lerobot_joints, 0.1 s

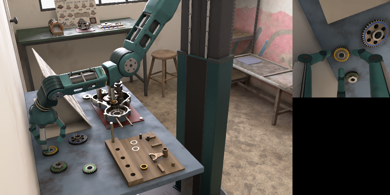R joints 11 34 56 -34 -68 -119, 581 -160 841, 0 0 -100, -41 91 0, 65, tips 0 -41 153, 35 20 153, -35 20 153. Torso joints 733. Base. Camera 933 766 1451, -61 -67 -43, -73 68 -3
{"j1.pos": 11.4, "j2.pos": 34.0, "j3.pos": 56.4, "j4.pos": -34.2, "j5.pos": -68.5, "j6.pos": -119.1, "grip.pos": 44, "thumb_x.pos": 0.0, "thumb_y.pos": -41.0, "thumb_z.pos": 152.6, "index_x.pos": 35.0, "index_y.pos": 20.2, "index_z.pos": 152.9, "middle_x.pos": -35.2, "middle_y.pos": 20.3, "middle_z.pos": 152.6, "t1.pos": 733.3, "forward.pos": 0.0, "left.pos": 0.0, "turn_left.pos": 0.0}

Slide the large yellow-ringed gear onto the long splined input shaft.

{"j1.pos": 11.4, "j2.pos": 34.6, "j3.pos": 51.5, "j4.pos": -35.3, "j5.pos": -64.7, "j6.pos": -116.2, "grip.pos": 44, "thumb_x.pos": 0.0, "thumb_y.pos": -41.1, "thumb_z.pos": 152.5, "index_x.pos": 34.9, "index_y.pos": 20.5, "index_z.pos": 152.9, "middle_x.pos": -34.8, "middle_y.pos": 19.9, "middle_z.pos": 152.5, "t1.pos": 733.3, "forward.pos": 0.0, "left.pos": 0.0, "turn_left.pos": 0.0}
